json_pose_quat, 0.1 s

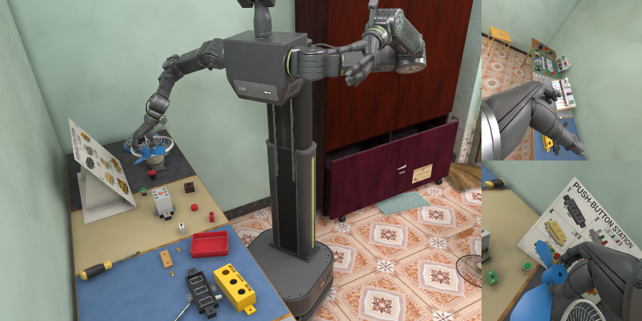R 385 -398 182, 0 0 -100, 87 -50 0, 31, tips 13 17 104, 20 61 105, 6 60 105, -9 35 48, -18 35 43. L 356 435 615, 73 -65 -22, -57 -75 34, 81, tips 13 10 103, 18 -89 104, 3 -89 105, -11 -90 102, -24 -88 86. Base. Camera 1223 821 891, -66 -56 -49, -60 79 -9
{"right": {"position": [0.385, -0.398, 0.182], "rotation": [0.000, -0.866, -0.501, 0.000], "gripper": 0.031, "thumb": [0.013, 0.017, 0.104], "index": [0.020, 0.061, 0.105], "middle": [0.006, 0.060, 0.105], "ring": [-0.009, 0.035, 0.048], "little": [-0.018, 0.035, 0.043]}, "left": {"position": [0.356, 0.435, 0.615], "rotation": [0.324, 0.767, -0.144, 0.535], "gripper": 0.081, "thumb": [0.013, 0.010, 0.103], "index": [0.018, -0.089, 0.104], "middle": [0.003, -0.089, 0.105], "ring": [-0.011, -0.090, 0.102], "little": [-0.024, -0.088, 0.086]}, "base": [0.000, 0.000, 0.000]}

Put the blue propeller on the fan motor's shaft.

{"right": {"position": [0.384, -0.398, 0.182], "gripper": 0.016, "thumb": [0.016, 0.039, 0.098], "index": [0.019, 0.050, 0.102], "middle": [0.005, 0.050, 0.102], "ring": [-0.009, 0.035, 0.047], "little": [-0.018, 0.034, 0.043]}, "left": {"position": [0.355, 0.435, 0.615], "rotation": [0.324, 0.766, -0.144, 0.536]}, "base": [-0.009, -0.023, -0.107]}
